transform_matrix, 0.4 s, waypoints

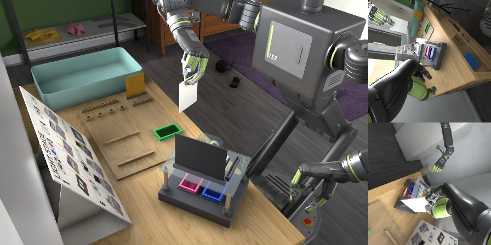R 446 -53 1075, 37 14 -92, -26 96 4, 0, tips 15 40 124, 24 53 125, 6 53 125, -10 42 56, -22 42 51. L 424 363 934, 52 4 -86, -8 100 0, 12, tips 15 -27 124, 15 -66 125, 7 -43 74, -10 -40 66, -21 -39 60. Base. Camera 948 610 1567, -47 -64 -62, -81 59 1
right matrix: -0.892 -0.263 0.367 0.446 -0.227 0.964 0.138 -0.053 -0.390 0.040 -0.920 1.075; gripper: 0.000; thumb: 0.015 0.040 0.124; index: 0.024 0.053 0.125; middle: 0.006 0.053 0.125; ring: -0.010 0.042 0.056; little: -0.022 0.042 0.051
left matrix: -0.853 -0.085 0.516 0.424 -0.072 0.996 0.044 0.363 -0.518 0.000 -0.856 0.934; gripper: 0.012; thumb: 0.015 -0.027 0.124; index: 0.015 -0.066 0.125; middle: 0.007 -0.043 0.074; ring: -0.010 -0.040 0.066; little: -0.021 -0.039 0.060
base: 0.000 0.000 0.000

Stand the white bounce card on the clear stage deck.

right matrix: -0.866 -0.356 0.352 0.453 -0.306 0.933 0.191 0.043 -0.396 0.057 -0.916 1.103; thumb: 0.016 0.053 0.119; index: 0.022 0.047 0.123; middle: 0.006 0.046 0.122; ring: -0.011 0.042 0.056; little: -0.021 0.042 0.051
left matrix: -0.852 -0.084 0.516 0.424 -0.072 0.996 0.043 0.363 -0.518 0.000 -0.855 0.934; gripper: 0.013; index: 0.014 -0.067 0.125; ring: -0.010 -0.041 0.066
